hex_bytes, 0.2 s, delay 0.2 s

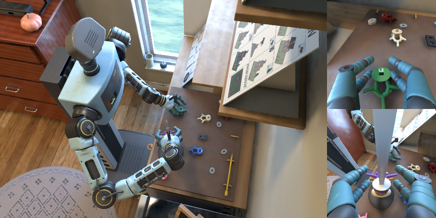R -81 1263 591, -15 59 80, 98 -1 19, 57, tips 19 -37 131, 19 37 131, -19 35 131, -19 -34 131. L -10 1452 834, 76 65 -1, -1 0 -100, 30, tips 19 23 131, 19 -23 131, -19 -27 132, -19 27 132. Base. Camera 2257, -7 87 50, 100 8 0

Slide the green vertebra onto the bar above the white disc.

7F27FA7AD8008008007AE8008008008008008008008008008008008008407F97C2800800800B9C80080080080080080080081C7F88007EC7FF800800800
